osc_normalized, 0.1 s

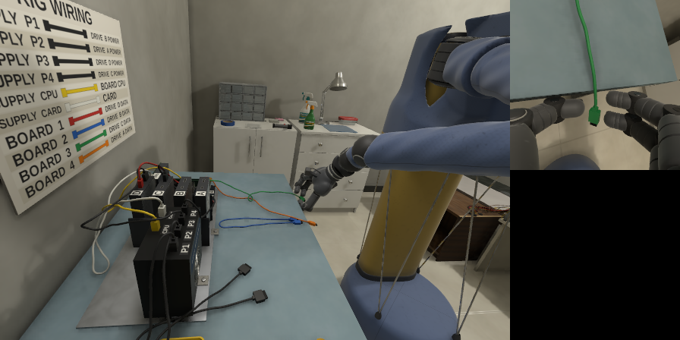R 41 -650 783, -42 -42 -80, -91 18 38, 26, tips 0 -25 159, 15 23 160, -15 23 160. Base. Camera 787 -902 1231, -91 9 -41, 7 100 7

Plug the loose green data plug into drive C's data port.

[0.000, 0.000, 0.000, 0.000, 0.000, 0.000, 0.79, 0.000, 0.006, 0.000, 0.000, 0.000, 0.000, 0.000, -0.006, 0.000, 0.000, 0.000, 0.000]
